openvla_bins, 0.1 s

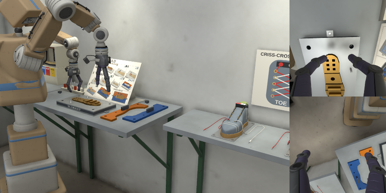R -197 -52 1402, -1 96 28, -47 -25 85, 126, tips 0 -74 146, 0 74 147. L -466 -48 1986, -2 96 27, 61 -20 77, 49, tips 0 33 146, 0 -33 147. Base. Camera 593, 0 -96 -28

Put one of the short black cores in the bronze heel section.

128 128 128 128 128 128 255 128 128 128 128 128 128 122 121 143 129 124 127 65 128 128 128 128 128 128 128 128 128
